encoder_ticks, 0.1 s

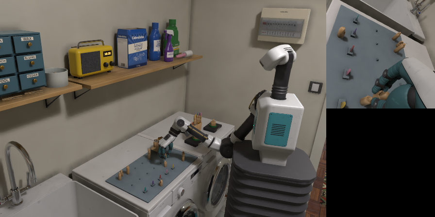R joints 24 -4 94 21 -91 -40, 528 -131 929, 0 -1 -100, 69 72 -1, 8, tips 15 35 124, 23 55 125, 6 61 125, -10 43 56, -22 42 51. Torso joints 430. Base. Camera 219 1227 1761, 22 -91 -35, -97 -25 3
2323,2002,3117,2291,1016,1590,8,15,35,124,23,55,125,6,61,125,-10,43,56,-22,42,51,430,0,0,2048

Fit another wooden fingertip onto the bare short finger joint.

2316,2001,3122,2289,1026,1592,0,15,48,120,22,51,124,6,52,121,-10,43,56,-22,42,51,430,0,0,2048
